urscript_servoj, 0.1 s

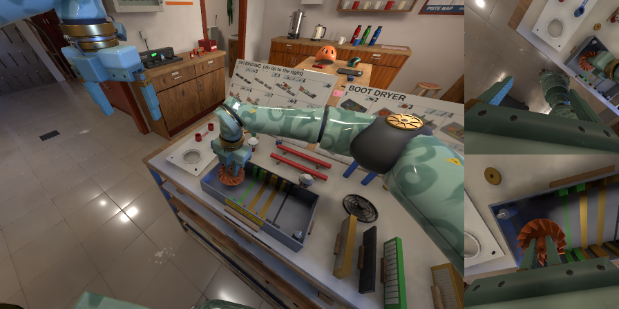R joints 99 -4 -99 70 -115 98 -111, 488 75 86, -1 1 -100, -42 -91 0, 17. L joints 133 57 -98 105 164 -134 100, 430 293 320, 0 0 -100, 0 -100 0, 110. Torso joints 312. Base. Camera 157 15 492, 71 12 -70, 17 -98 0
servoj([1.7365, -0.0661, -1.7305, 1.2232, -2.0038, 1.7083, -1.9448]) # right
rq_move(216) # right
servoj([2.3206, 0.9887, -1.7053, 1.8309, 2.8610, -2.3364, 1.7450]) # left
rq_move(0) # left
set_torso([0.312])
set_base([0.000, 0.000, 0.0000])

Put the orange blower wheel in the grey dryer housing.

servoj([1.7320, -0.0654, -1.7329, 1.2210, -2.0052, 1.7040, -1.9451]) # right
rq_move(255) # right
set_base([0.000, 0.000, -0.0001])
